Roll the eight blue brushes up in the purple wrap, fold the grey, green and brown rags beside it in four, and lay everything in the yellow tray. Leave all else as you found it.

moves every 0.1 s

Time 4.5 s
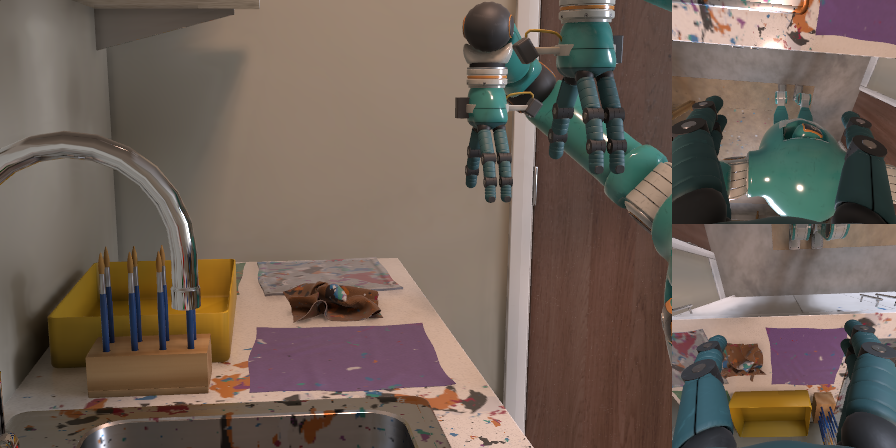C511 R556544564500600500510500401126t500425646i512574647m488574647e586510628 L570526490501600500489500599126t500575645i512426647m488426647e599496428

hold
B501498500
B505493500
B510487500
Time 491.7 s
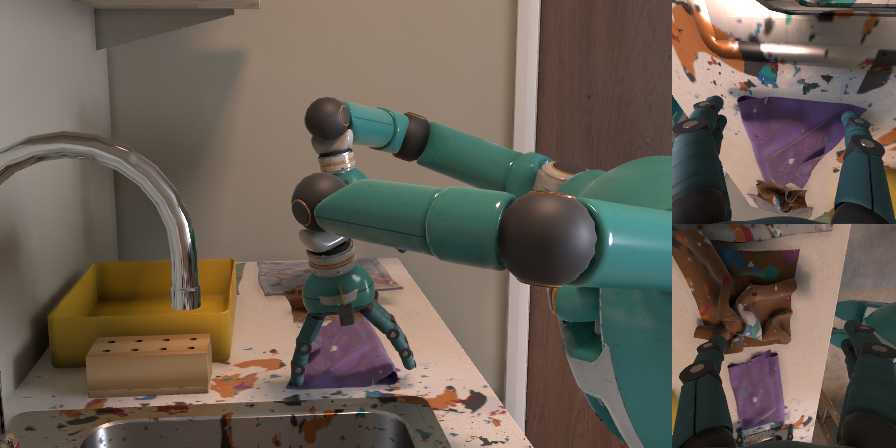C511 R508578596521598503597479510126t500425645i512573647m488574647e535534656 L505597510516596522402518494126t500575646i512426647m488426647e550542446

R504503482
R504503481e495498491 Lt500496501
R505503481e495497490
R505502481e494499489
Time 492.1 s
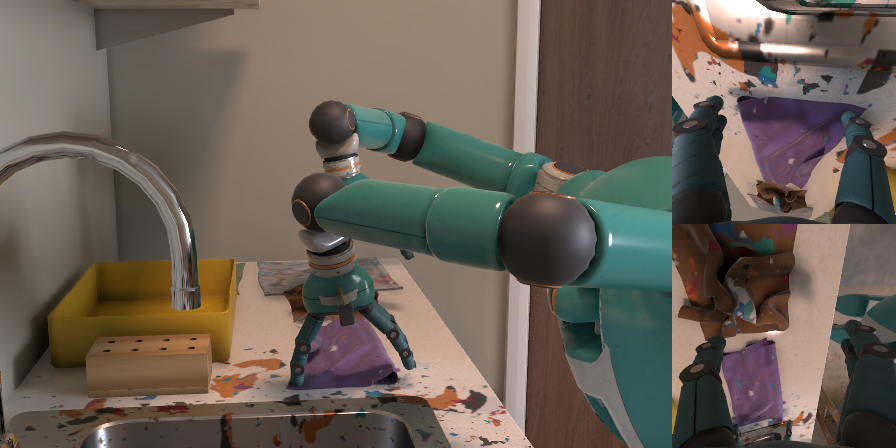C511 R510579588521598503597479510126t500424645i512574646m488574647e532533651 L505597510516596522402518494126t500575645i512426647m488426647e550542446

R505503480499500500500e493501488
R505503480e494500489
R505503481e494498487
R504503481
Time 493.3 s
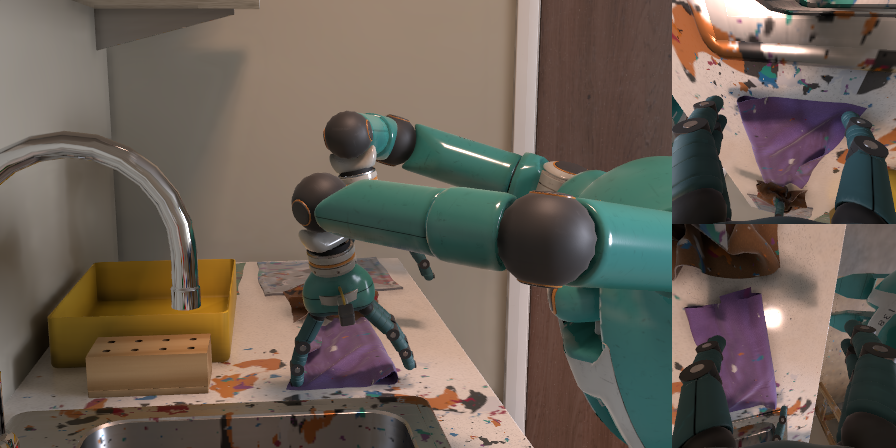C511 R516582566521598502597479511126t500424645i512574646m488574647e525534635 L505597510516596522402518494126t500575645i512426647m488426647e550542446

R500501495
hold
R500500500
hold
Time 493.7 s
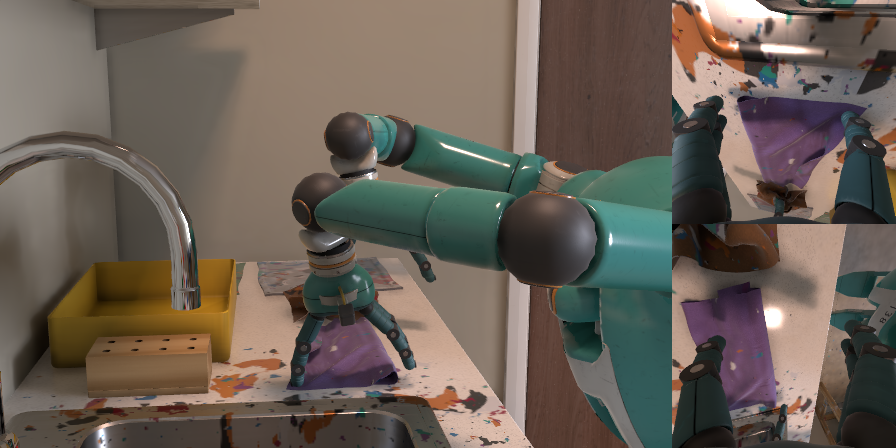C511 R516582565521598502597479511126t500424645i512574646m488574647e524534634 L505597510516596522402518494126t500575646i512426647m488426647e550542446

R500501499
R499503491
R499505482e496499484
R499507474500500501500e495498477
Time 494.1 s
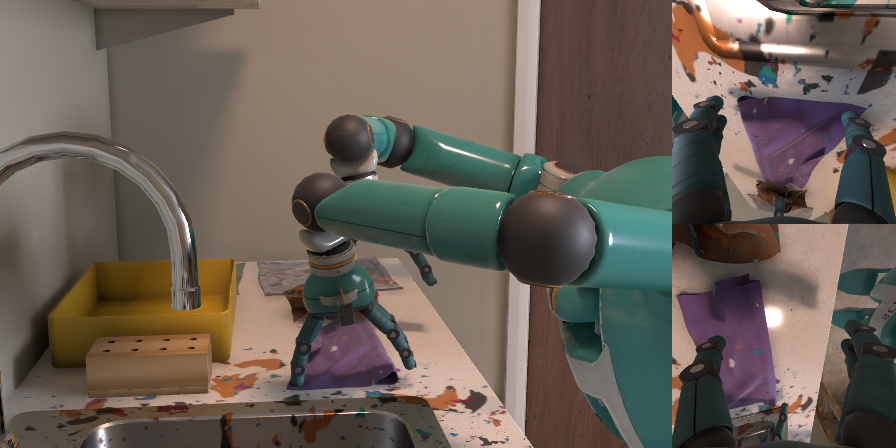C511 R516583561521598502597479511126t500424645i512574646m488574647e523534631 L505597510516596522402518494126t500575646i512426647m488426647e550542446

R498508469
R498510470
R498510473500500501500
R499509480
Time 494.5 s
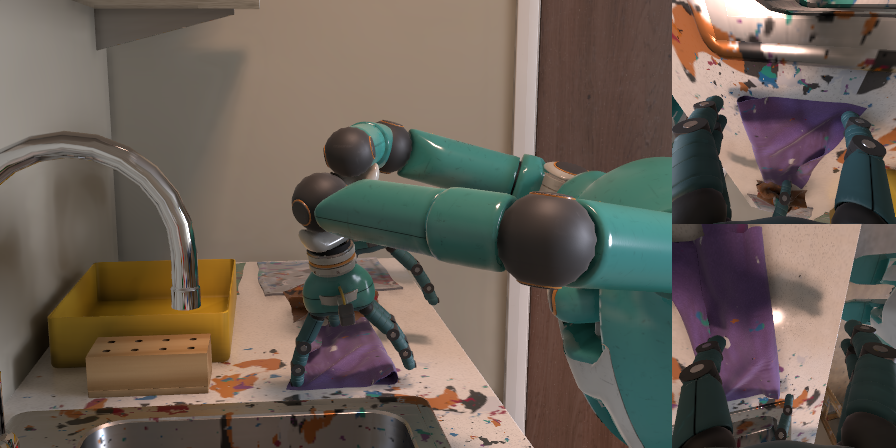C511 R515587548520598502597480511126t500424645i512574646m488574647e521536619 L505597510516596522402518494126t500575646i512426647m488426647e550542446

R499508487
R499509490
R499509491
R499509492 Lt500496501
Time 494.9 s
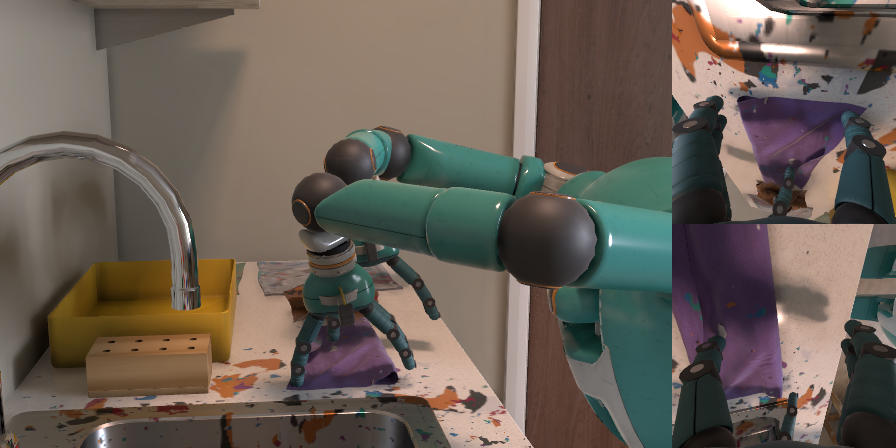C511 R515591543519598502597480511126t500424645i512574646m488574647e520538614 L505597510516596522402518494126t500575646i512426647m488426647e550542446

R497508494
R494507496
R491505498
R488504499e500501497
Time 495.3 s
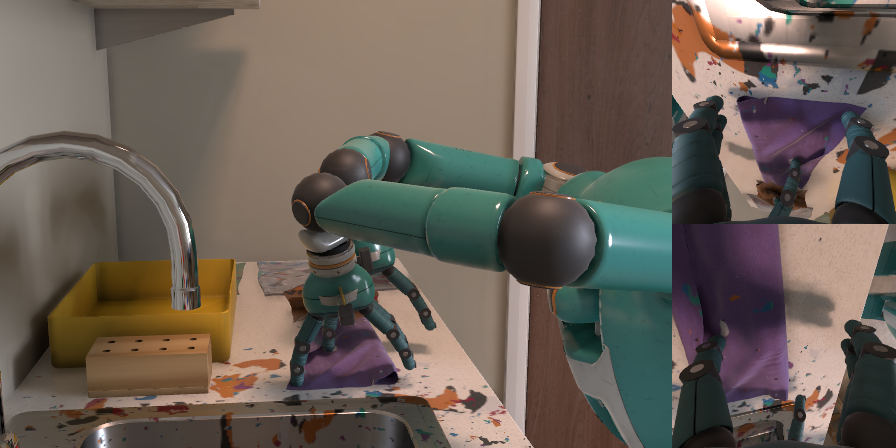C511 R513594541519598502598480510126t500424645i512574646m488574647e520540612 L505597510516596522402518494126t500575645i512426647m488426647e550542446

R487503499e500500496
R487502499e500500496 Lt500496502
R488501500
R488500501
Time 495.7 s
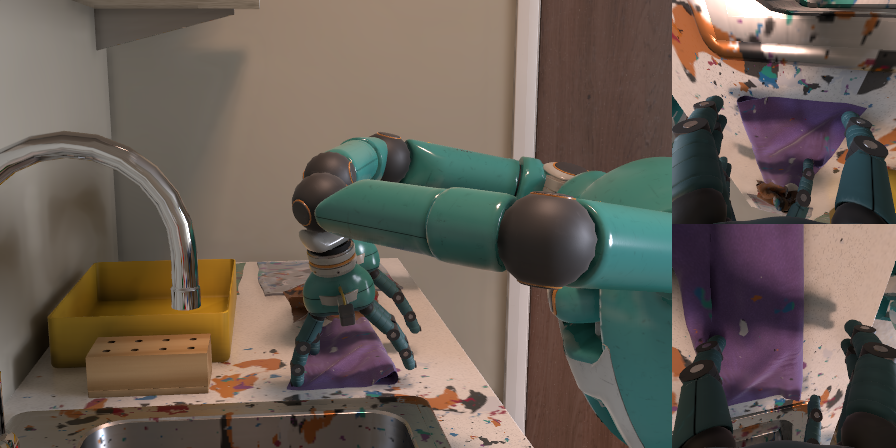C511 R507595541520598502597480511126t500424645i512574646m488574647e520540610 L505597510516596522402518494126t500575645i512426647m488426647e550542446

R488501501
R488500501 Lt500497501
R489500502
R490500502
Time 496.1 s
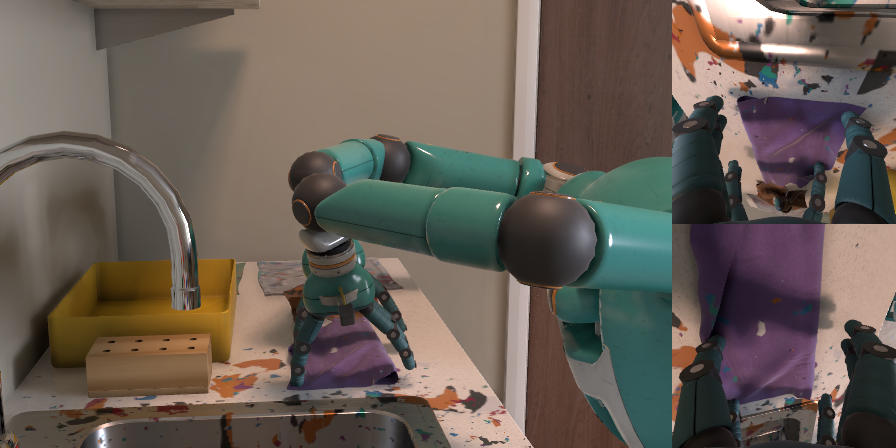C511 R502595542520598502597480511126t500424645i512574646m488574647e520541609 L505597510516596522402518494126t500575645i512426647m488426647e550542446

R492500501
hold
hold
hold
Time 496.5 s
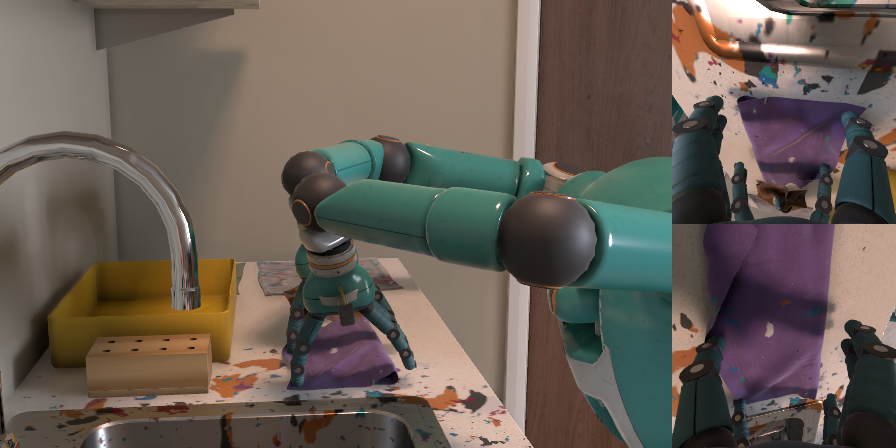C511 R501594542520598502597480510126t500424645i512574646m488574647e520541608 L505597510516596522402518494126t500575645i512426647m488426647e550542446

hold
hold
hold
hold
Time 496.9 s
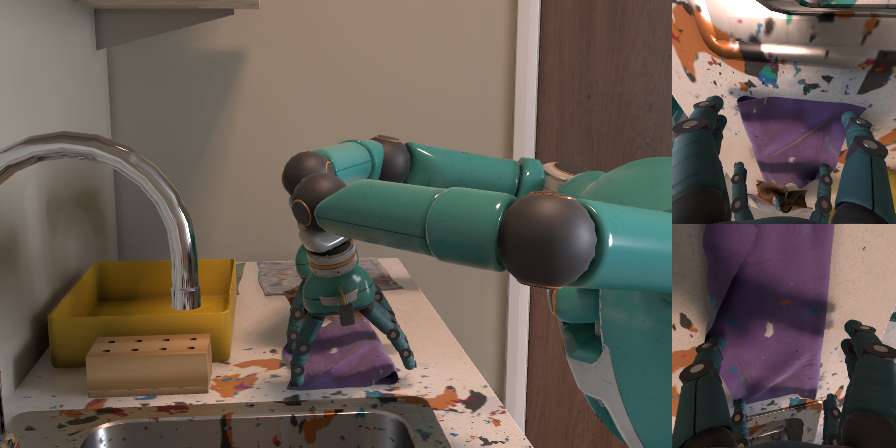C511 R501595542520598502597480510126t500424645i512574646m488574647e520541608 L505597510516596522402518494126t500575645i512426647m488426647e550542446

hold
hold
hold
hold
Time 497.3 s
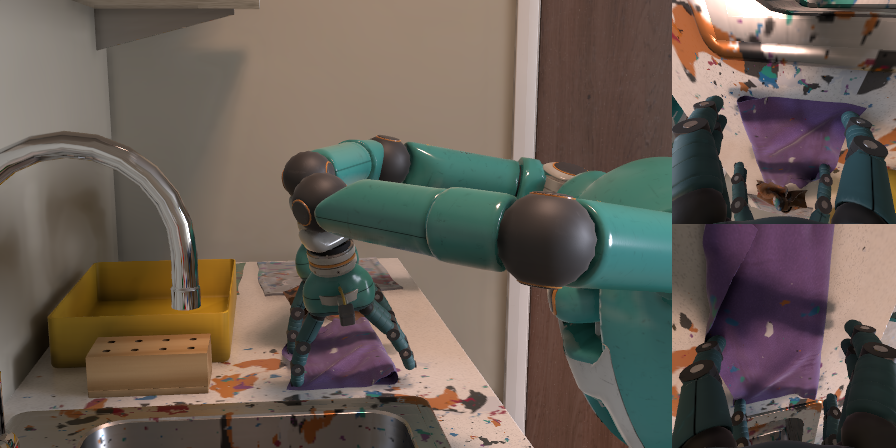C511 R501594542520598502597480510126t500424645i512574646m488574647e520541608 L505597510516596522402518494126t500575645i512426647m488426647e550542446

R499501500
hold
hold
hold
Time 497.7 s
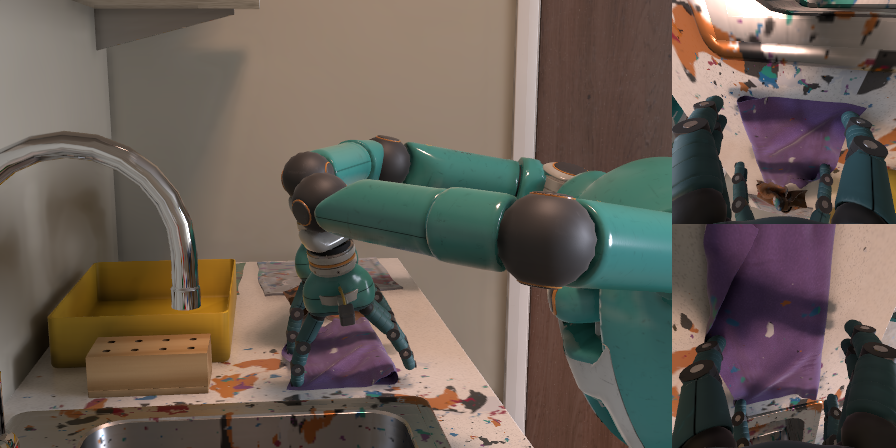C511 R500595542520598502597480510126t500424645i512574646m488574647e520541608 L505597510516596522402518494126t500575645i512426647m488426647e550542446

hold
hold
Lt500496502
hold
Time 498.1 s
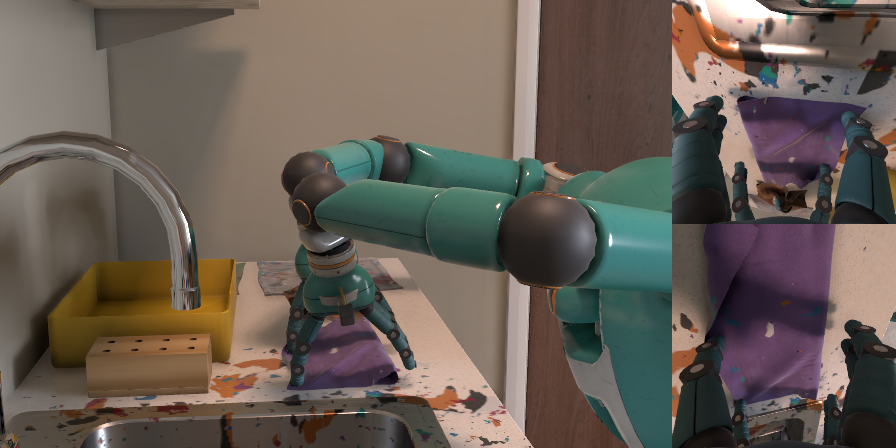C511 R500595542520598502597480510126t500424645i512574646m488574647e520541608 L505597510516596522402518494126t500575645i512426647m488426647e550542446

hold
hold
hold
hold
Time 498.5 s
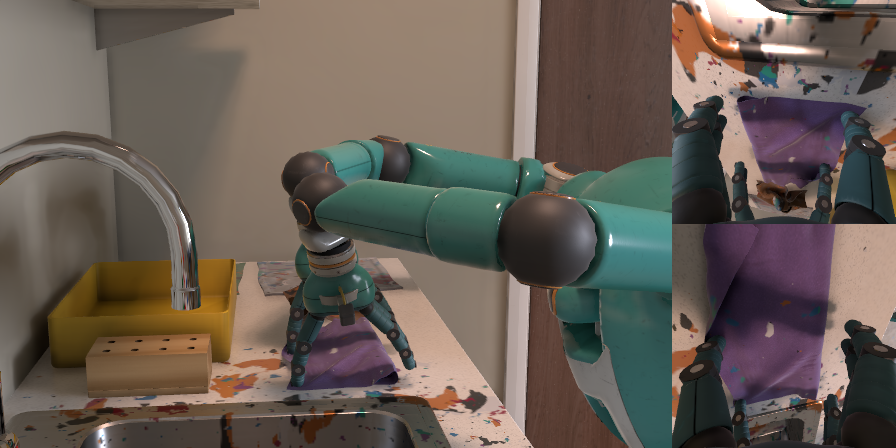C511 R500595542520598502597480510126t500424645i512574646m488574647e520541608 L505597510516596522402518494126t500575646i512426647m488426647e550542446

hold
hold
Lt500497501
hold
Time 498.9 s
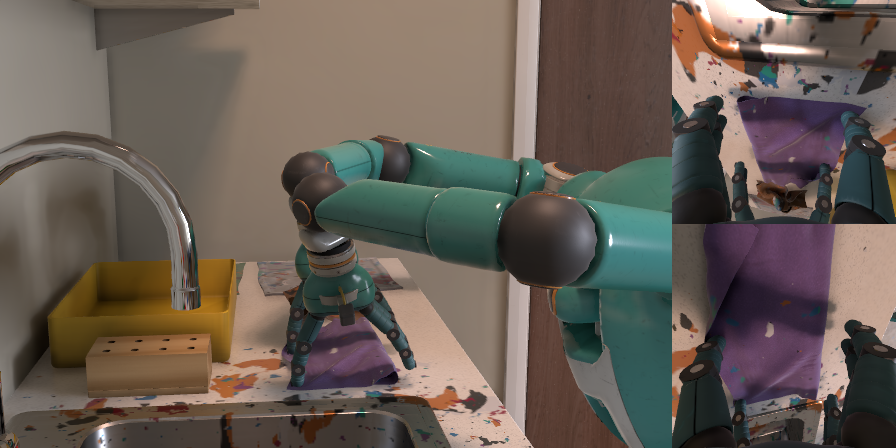C511 R500595542520598502597480510126t500424645i512574646m488574647e520541608 L505597510516596522402518494126t500575646i512426647m488426647e550542446

hold
hold
R506500505
R512499511 Lt500497501
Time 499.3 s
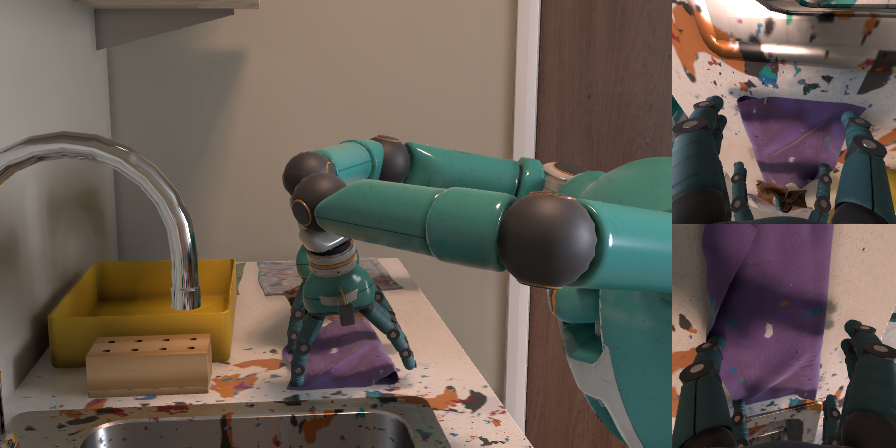C511 R502595543519598502597480510126t500424645i512574646m488574647e520541610 L505597510516596522402518494126t500575646i512426647m488426647e550542446

R514499515
R513500516
R507500515e502497518
R501500513e502496513
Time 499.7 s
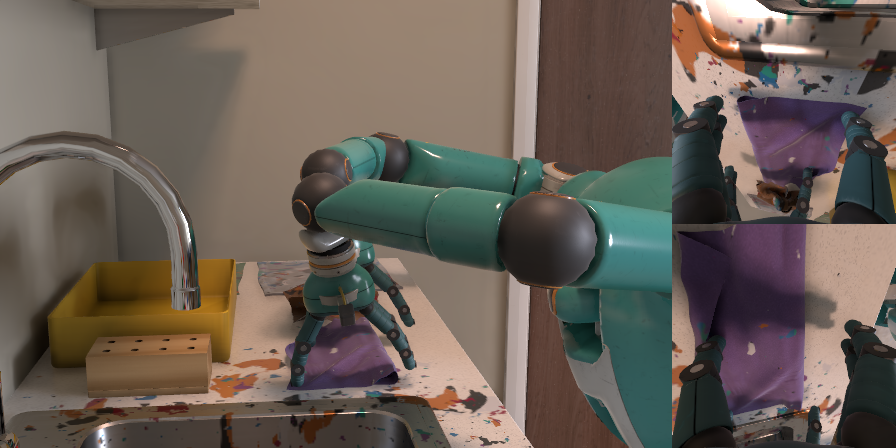C511 R507594550519598502598481510126t500424645i512574646m488574647e520540618 L505597510516596522402518494126t500575645i512426647m488426647e550542446

R499501511
R498502510
R494500508
R490500505
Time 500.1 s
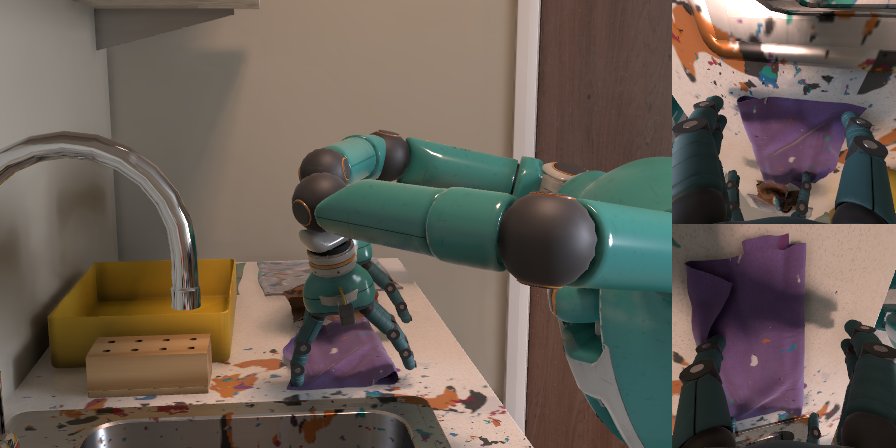C511 R505595554519598502598481511126t500424645i512574646m488574647e520540622 L505597510516596522402518494126t500575645i512426647m488426647e550542446

R486500503 Lt500496502
R485501503
R486501503
R489500503
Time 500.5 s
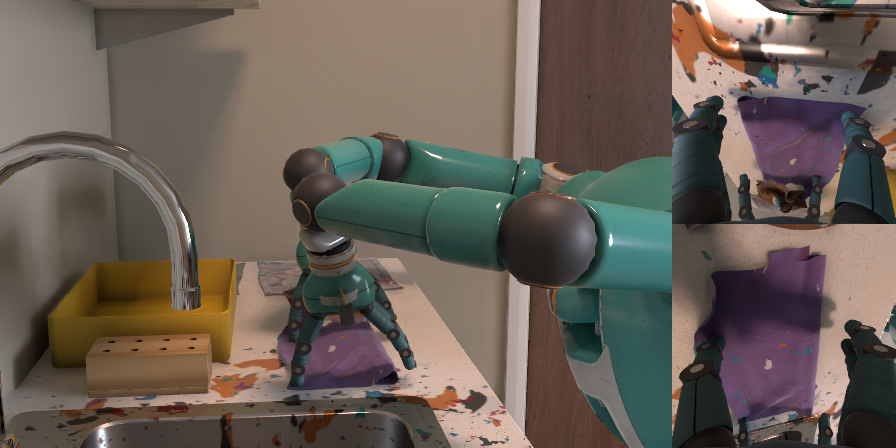C511 R500595556520598502597480510126t500424645i512574646m488574647e520541621 L505597510516596522402518494126t500575646i512426647m488426647e550542446

R498500505
R507500507
R512499508 Lt500497501
R514499508
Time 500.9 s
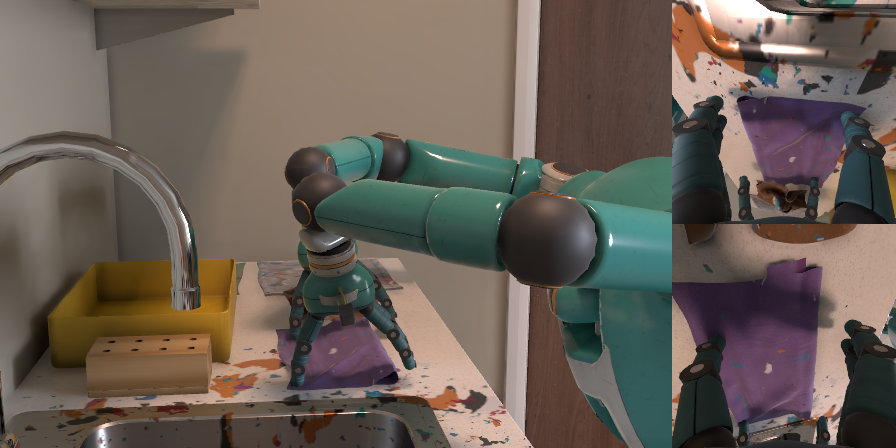C511 R501594559519598502598481510126t500424645i512574646m488574647e521541625 L505597510516596522402518494126t500575646i512426647m488426647e550542446

R513500508e504495514
R510500510 Lt500497501
R504500513
R499502515
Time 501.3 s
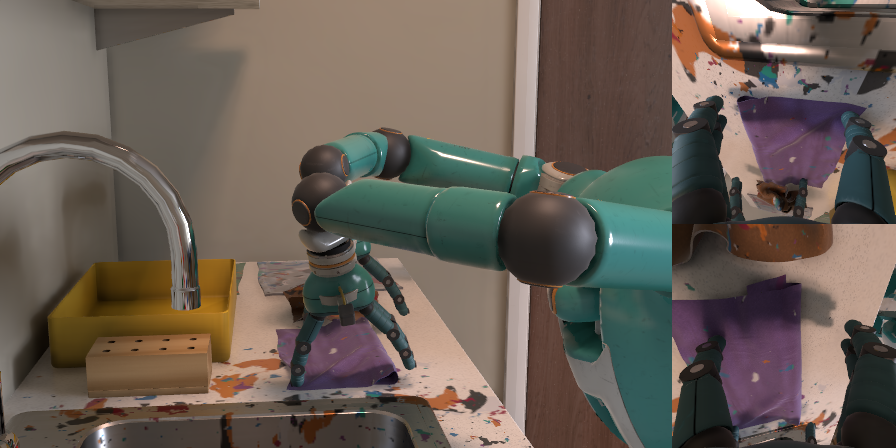C511 R506594563519598502598481511126t500424645i512574646m488574647e522540630 L505597510516596522402518494126t500575646i512426647m488426647e550542446

R495501512 Lt500497501
R491500506
R488500502
R486501501
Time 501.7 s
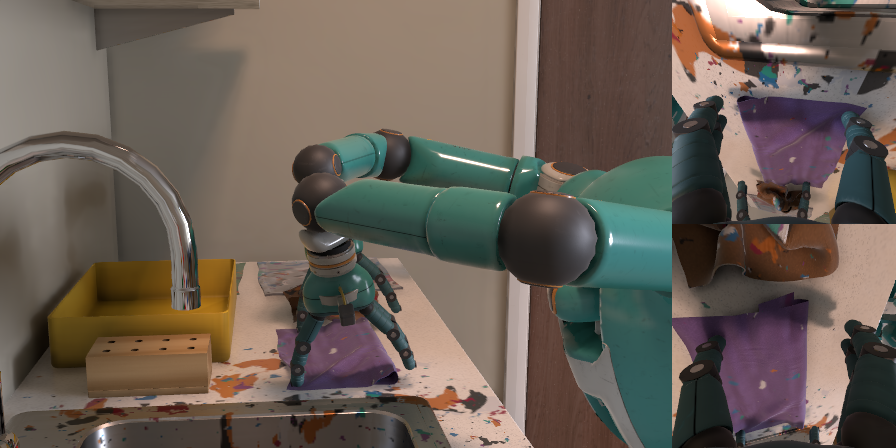C511 R502595567520598502597480510126t500424645i512574646m488574647e522540632 L505597510516596522402518494126t500575645i512426647m488426647e550542446

R485500501
R486500501
R488500500 Lt500496502
R491501500
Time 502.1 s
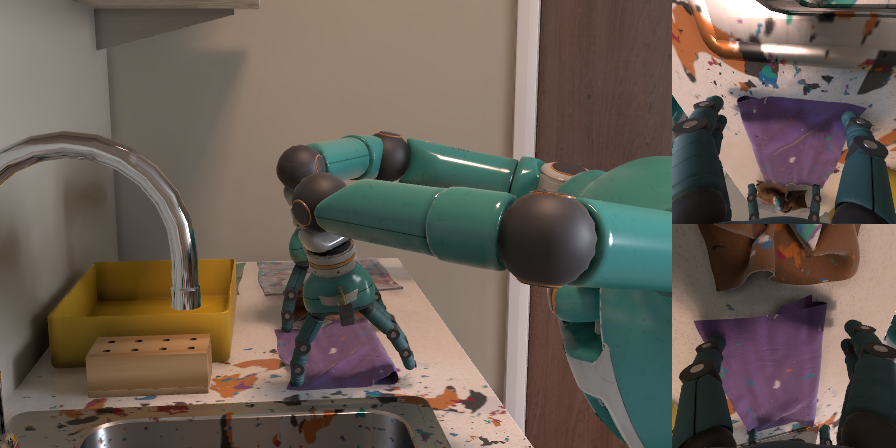C511 R496595567520598502597480510126t500424645i512574646m488574647e522541630 L505597510516596522402518494126t500575645i512426647m488426647e550542446

R495500500
R498500500
hold
hold
hold
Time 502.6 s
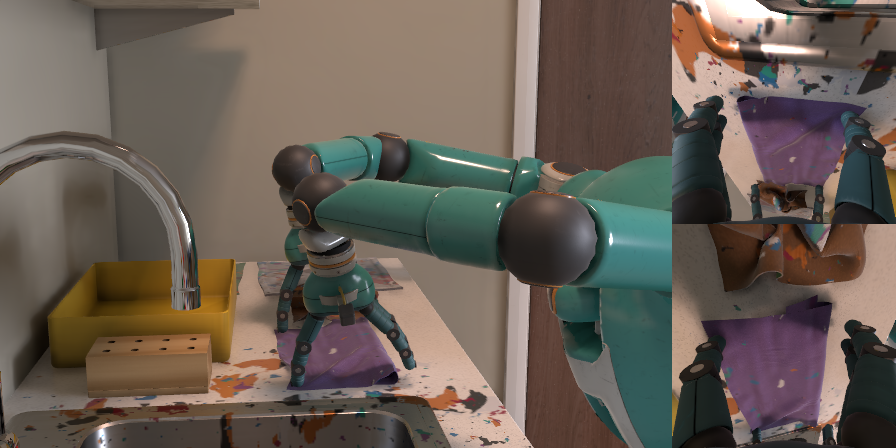C511 R495595567520598502597480510126t500424645i512574646m488574647e521541630 L505597510516596522402518494126t500575646i512426647m488426647e550542446

R499497500t500505500i500495500m500496500 L501500500t500494501i500504500m500504500
R499494500t500513500i500488500m500488500 L501495501t500488500i500512500m500512500
R500491500t500512500i500488500 L500491502
R500491500t500510500i500489500m500490499 L499488503t500492499i500510499m500510499
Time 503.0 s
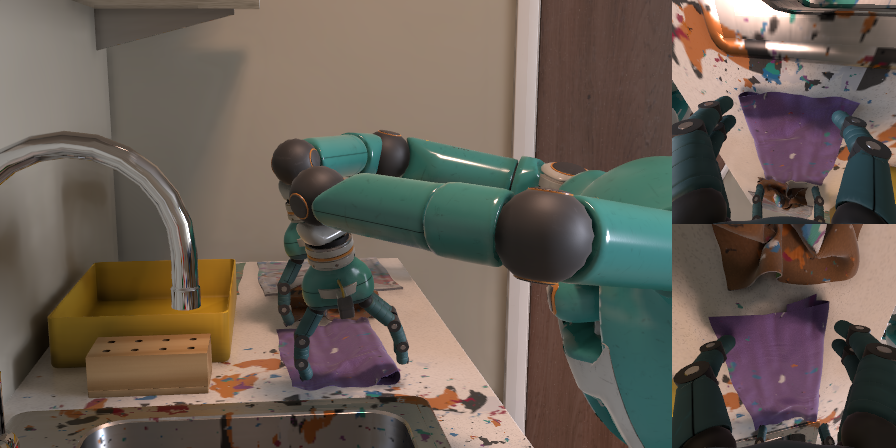C511 R495592567519598502598480510108t500437645i512561647m488562647e522540629 L505594510518596522402520494109t500563646i512438647m488437647e550541447

R499494499t500507500i500489500m500490499 L499491504499500499500t500494499i500510499m500510499
R499497497500500501500t500506500i500488500m500489500 L498495507497500500500t500494500i500511500m500511500
R498498496t500505500i500489500m500488500 L496498509496500500500t500494500i500512500m500512500
R497498495499500501500t500506500i500488500m500488500e500496496 L495498510495500500500t500493500i500512500m500512500
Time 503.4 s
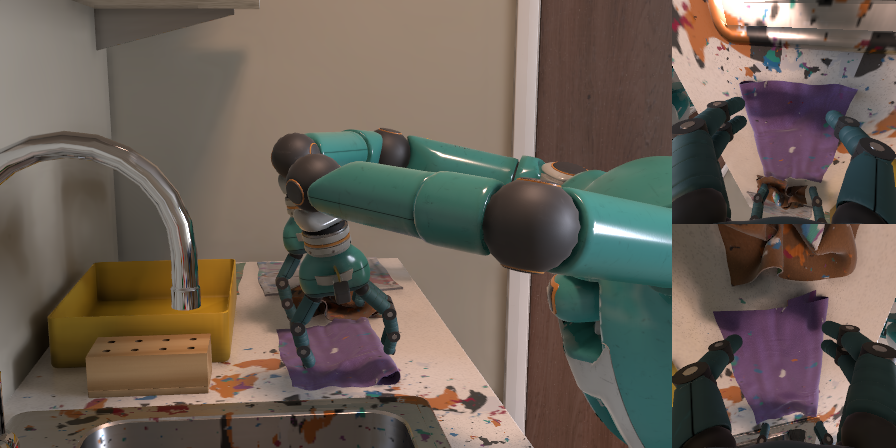C511 R494590566518598502598481510087t500444646i512548647m488549647e522539628 L504592513518597518402520493088t500556646i512451647m488451647e547539451

R497498494499500501500t500507500i500488500m500488500 L495498511495499500500t500493500i500511500m500512500
R497497494500500502500t500509500i500488500m500488500 L495497513494499501500t500492500i500512500m500512500
R497498494t500509500i500490500m500489500 L494498513494500501500t500492500i500505500m500505500
R497498494500500501500t500509500i500495500m500495500 L494498513494500501500t500491500i500505500m500505500
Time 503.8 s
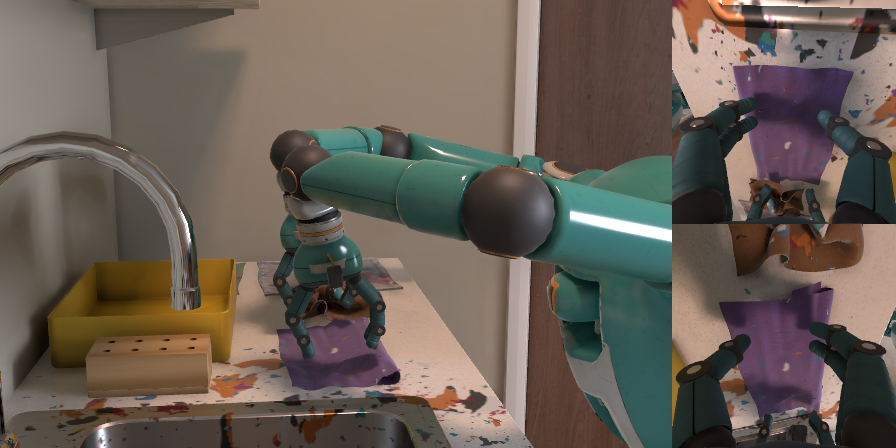C511 R493589563516599502598483510063t500455646i512534647m488535647e521538626 L501591519517598509402518491067t500546646i512462647m488462647e543537458

R496499494500500502500t500509500i500497500m500496500 L494499512495500501500t500491500i500504500m500504500
R496499494t500511500i500498500 L494499511495500500500t500491500
R497499494499500502500t500501500i500496500m500497500 L495499509496499500500t500498500i500503500m500503500
R497499495t500505499i500494499m500493499 L495499509497499501500t500494499i500506499m500506499
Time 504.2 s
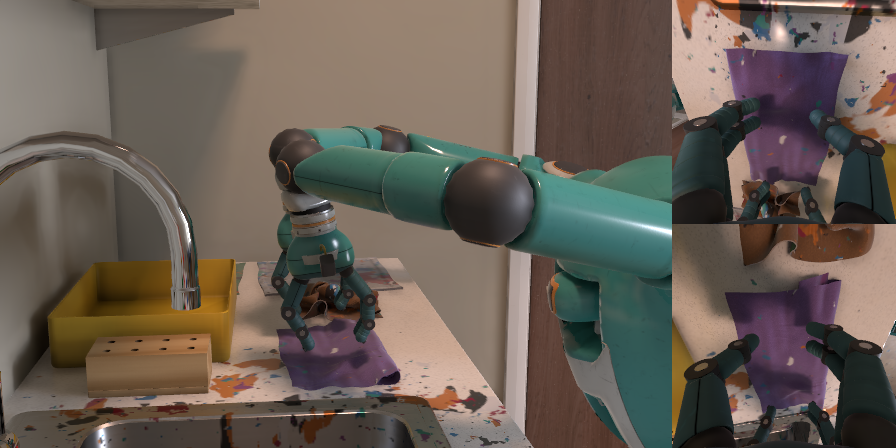C511 R491588561514599501598486511052t500463646i512531647m488532647e521538624 L499590523517599503402517489055t500538646i512466647m488466647e540536466

R497500496500500501500t500502500i500499500m500499500 L496500506498500502500t500498500i500502500m500502500
R497501497500500501500t500508499i500497499m500497499 L497500504t500492498i500504499m500504499
R498501498500500502500t500502500i500503500m500503500 L497501503500500501500t500499500i500497500m500497500
R497501498 L496501503500500502500t500501500
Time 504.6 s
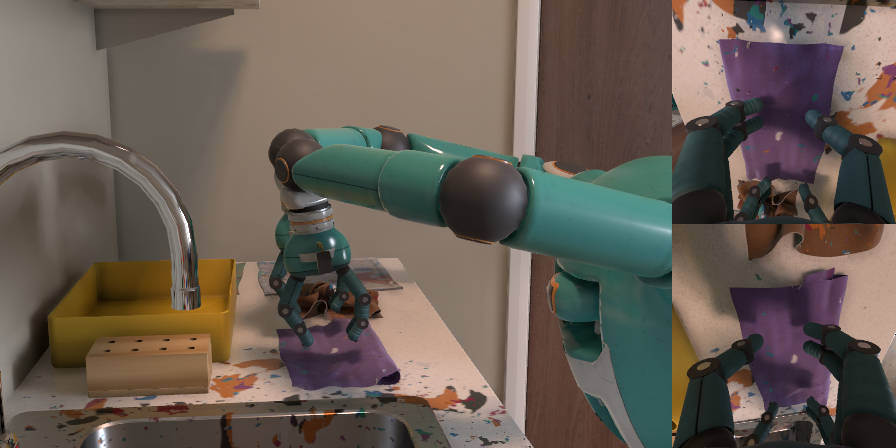C511 R490589559512599501599488511045t500468645i512530646m488530646e521538622 L497591525515599502402515489048t500533645i512468646m488468646e539535469

R497501498500500502500 L497501502
R497501498 L497501502500500502500
R498501498500500501500 L497501502
R498501498499500502500 L497501503500500502500
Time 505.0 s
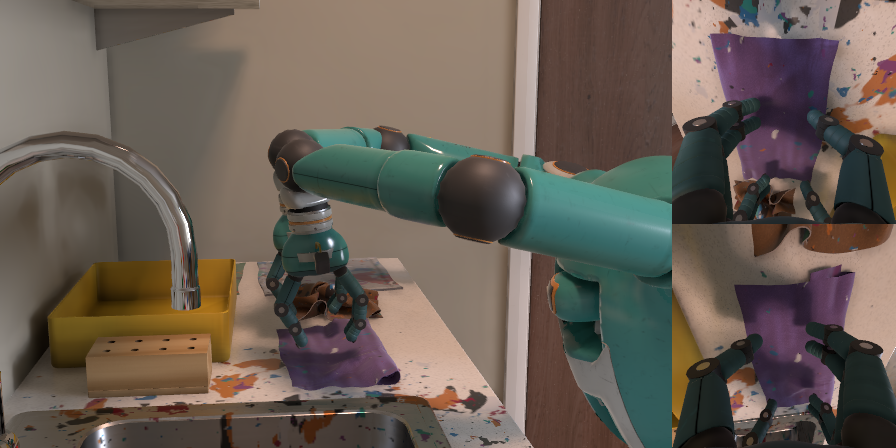C511 R489589558510600501599490511047t500467645i512532646m488532646e521538621 L496591526512599501401512489052t500535645i512466646m488466646e539535470

R498501498 L497502502
R498502498500500501500 L497502502500500501500
R497502498500500501500 L497502502500500501500
R498502499500500501500 L498502501499500501500
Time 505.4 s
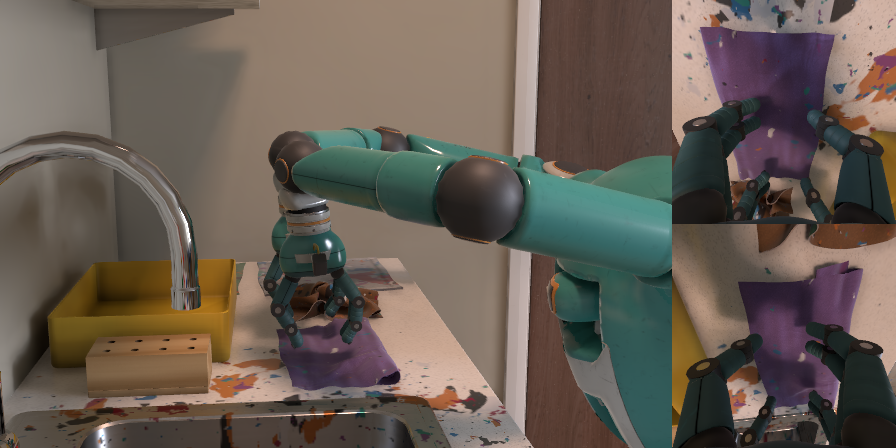C511 R488590558508600500599492511048t500467645i512532646m488532646e521538621 L494592527510599501401510489052t500535645i512466646m488466646e538536471

R499502499500500501500 L499502501499500501500
R499503499500500501500 L499502502500500501500
R499504499 L499504501
R500507500 L500507500
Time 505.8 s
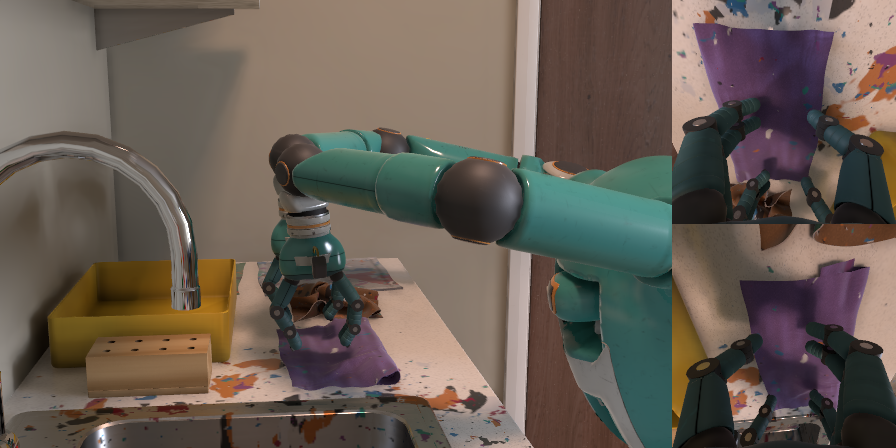C511 R487591557507600500599493511048t500467645i512532646m488532646e521539621 L494593527509600501401509489052t500535645i512466646m488466646e538536471

R500509500 L500509500
R500510500 L500510500
R500510500 L500511500
R500510500e500501501 L500510500
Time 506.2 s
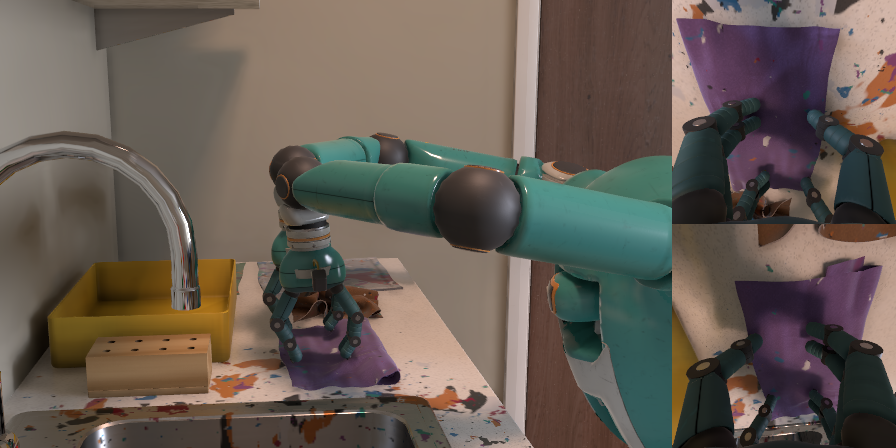C511 R487596557507600500599493511048t500467645i512532646m488532646e520541621 L494598527509600501401509489052t500535645i512466646m488466646e538538471

R500509500 L500508500
R500507500 L500507500
hold
hold
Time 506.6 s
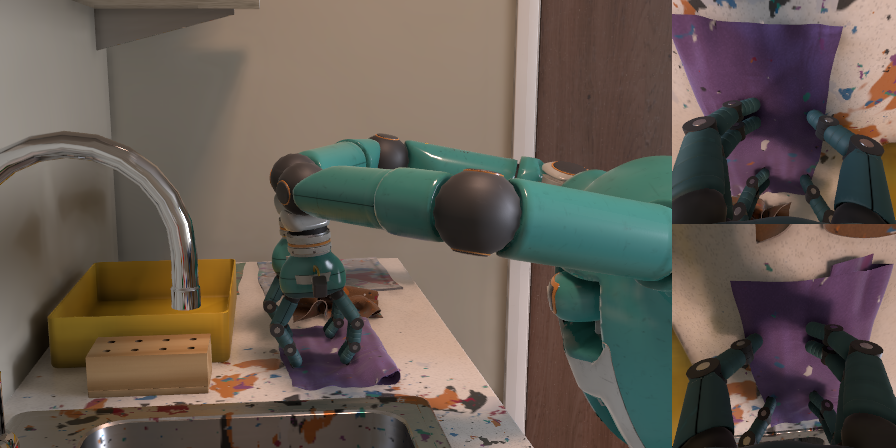C511 R487598557506600500599494511048t500467645i512532646m488532646e520542621 L494599527509600501401509488052t500535645i512466646m488466646e537539470

hold
R500501500 L500503500500501500500
R500502500 L501503501t500501501
R500503500t500497500i500503500m500503500 L500503501500501500500t500505501i500497500m500497500
Rt500496500 Lt500505501
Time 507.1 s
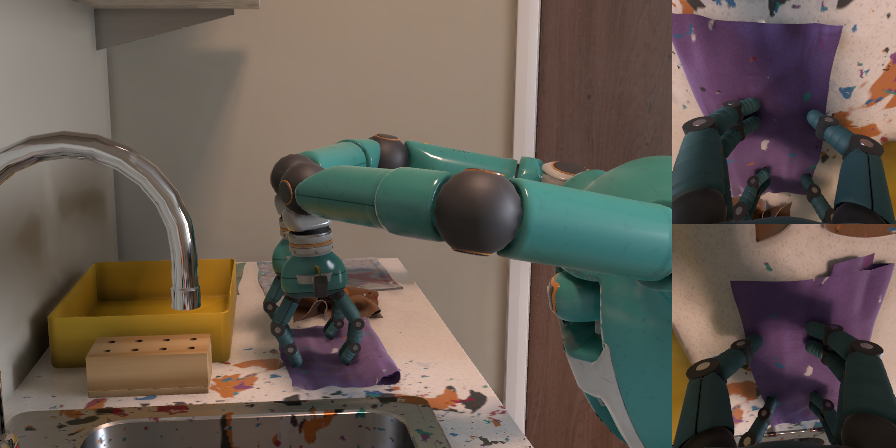C511 R487598557506600500599494511048t500467645i512532646m488533646e520542622 L494599527507600501401507489053t500535645i512466646m488466646e538539470

R499502500t500493500i500505500m500505500 L499502500t500508500i500495500m500495500
R497502500t500492500 L498502499500500500500t500509500
R497503500500500500500t500490500i500505500m500505500 L497502499t500510500i500495500m500495500
R498503500t500491501 Lt500508500
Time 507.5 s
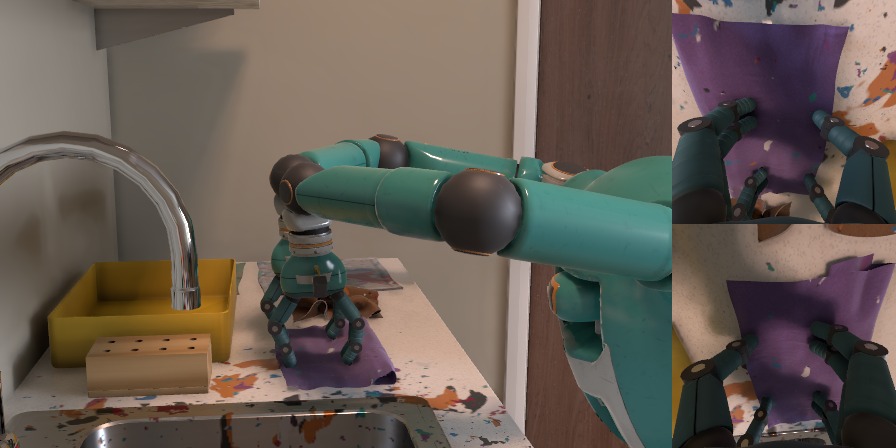C511 R487598557506600500599494511058t500462645i512537646m488537646e520542621 L493599527507600501401507490065t500543645i512461646m488461646e538539470

R498502500t500490501i500505500m500504500 L498502500t500508500i500495500m500495500
R497502500500500500500t500490501 L498503500500500500500t500506500
Rt500489500i500505500m500505500 L498503499t500507500i500495500m500495500
R498503500 L498502499
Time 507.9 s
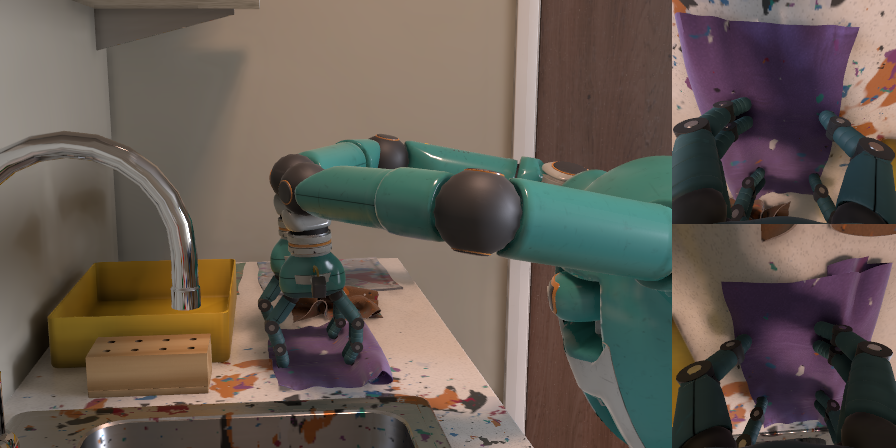C511 R486598557505600500599495511070t500454645i512541646m488541646e520542621 L493600527506600501401506490076t500550645i512456646m488456646e537539470

R498503500t500491499i500506500m500505500 L497502499t500507500i500495500m500495500
R498503500500500500500t500493500 L497502500500500500500t500505500m500495500
R497502500t500493500i500505500m500505500 L498503500t500506500i500495500m500492500
hold
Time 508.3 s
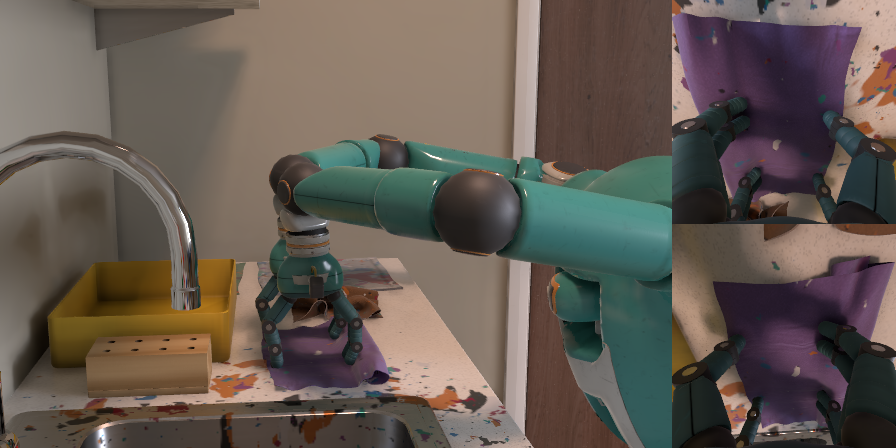C511 R486598557504600500599496511082t500447645i512546646m488546646e520542621 L492600527505600501401505490084t500554645i512452646m488453646e537539470

R498502500t500496500i500504500 L498502499t500504500m500492500
Rt500498500i500504500m500503500 Lm500492500
Rt500499500i500504500 Lt500502500
Lt500501500
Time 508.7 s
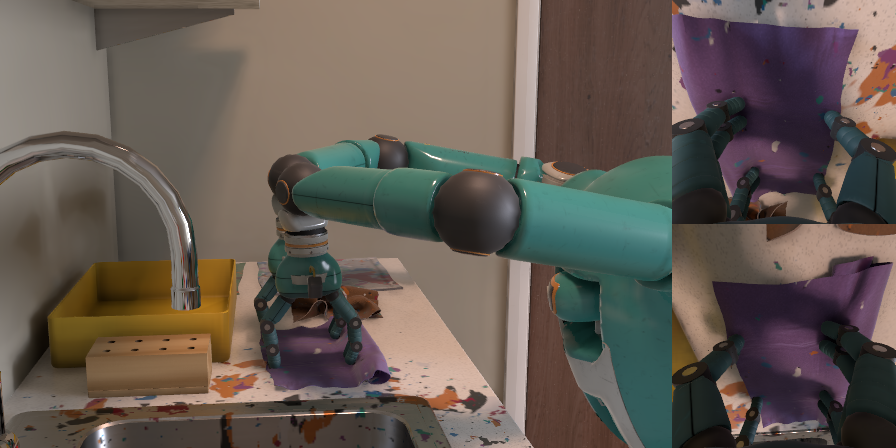C511 R485598557504600500599496511085t500446645i512548646m488548646e520542621 L492600527505600501401505490089t500555645i512449646m488449647e537539471

Rt500500501
Rt500501500i500503500m500502500
Rt500501500 Lt500501500m500495500
Rt500502500m500502501 Lt500499500
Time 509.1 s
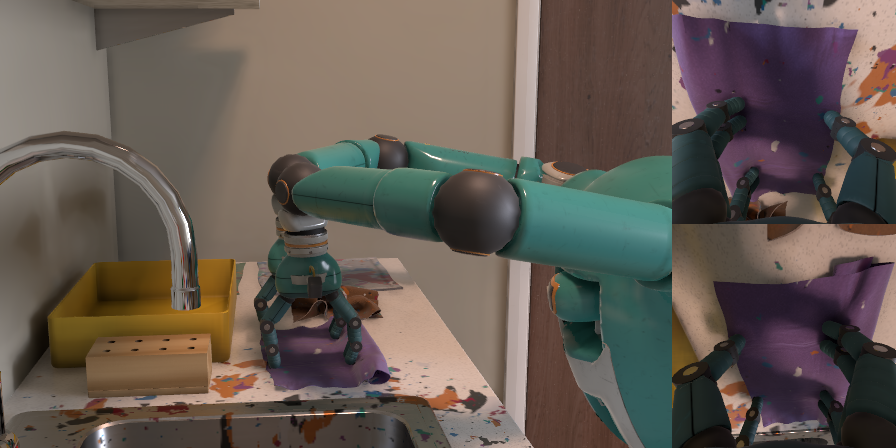C511 R485598557504600500599496511085t500447645i512549647m488549646e520542621 L491600527505600501401505490089t500554645i512449646m488449647e537539471

R499501501t500502500i500499500m500499500 L500501500t500498500i500501500m500499500
R499498501t500507500i500495500m500494500 L499498499t500493500i500505500m500504500
R498494500t500512500i500491500m500490500 L498494499t500488500i500510500m500509500
R497490499t500515500i500489500m500488500 L498490500t500486500i500511500m500512500
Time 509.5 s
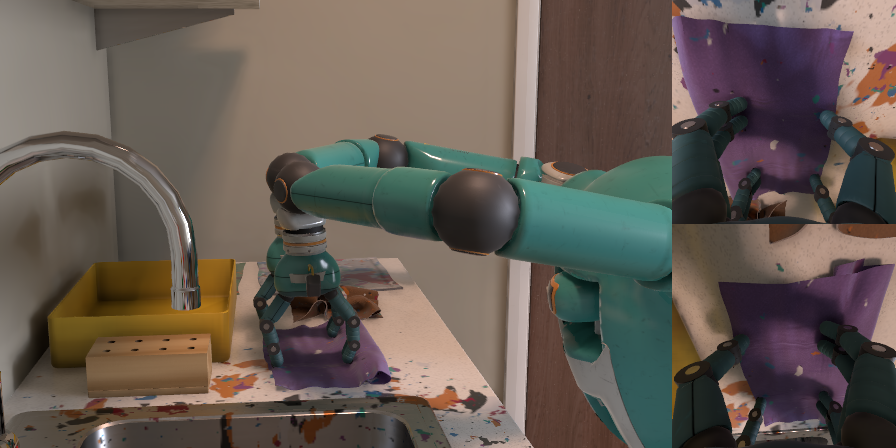C511 R485597557505600500599495511073t500454645i512545647m488544647e520542621 L491598527506600500401506490078t500547646i512454646m488452647e537539471

R500488500500500501500t500512499i500490499m500490499 L501488500500500501500t500488500i500510500m500510500
R504487500500500502500t500498500i500499500m500501500 L504487500500500502500t500505500i500501500m500502500
R504491501i500503500 L504491500t500504500i500498500
hold
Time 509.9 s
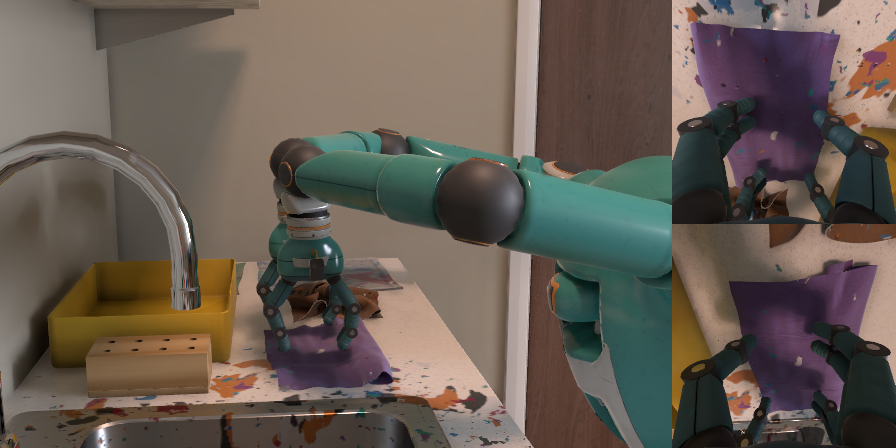C511 R486592557503600500599497511063t500460645i512539646m488540647e520539621 L492593527504600501401504490067t500543646i512460646m488459647e538536470

Rt500498500 Li500498500
hold
R500500500 L500500500
R503498500500500501500 L503498500500500501500
